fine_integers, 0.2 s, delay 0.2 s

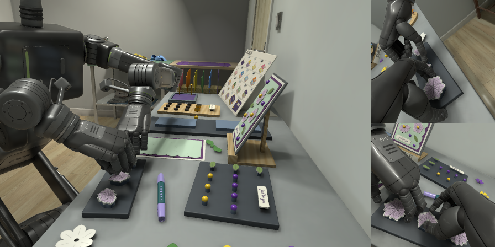R 570 -147 46, -4 37 -93, 85 50 16, 10, tips 15 28 125, 15 63 125, 7 44 74, -10 40 66, -21 39 60. L 524 -77 24, 3 -5 -100, -42 90 -6, 67, tips 15 -6 125, 24 -88 125, 6 -88 125, -10 -40 66, -22 -39 59. Base. Camera 956 -507 325, -50 80 -32, 84 54 3
56982,-14682,4597,-13938,-25297,-4468,1036,1498,2800,12460,1538,6316,12530,664,4356,7416,-999,4021,6568,-2104,3873,5983,52444,-7683,2360,-6796,30477,-860,6690,1529,-577,12465,2369,-8756,12535,630,-8779,12478,-989,-4044,6602,-2163,-3929,5949,0,0,0

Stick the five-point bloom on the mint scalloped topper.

56714,-14800,4453,-13936,-25285,-4452,584,1490,2911,12457,1598,5546,12543,658,4364,7434,-1008,4064,6519,-2067,3872,5979,52254,-7552,1693,-6798,30601,-571,6582,1538,-652,12468,2365,-8780,12534,700,-8520,12544,-992,-4058,6605,-2144,-3928,5952,0,4,3
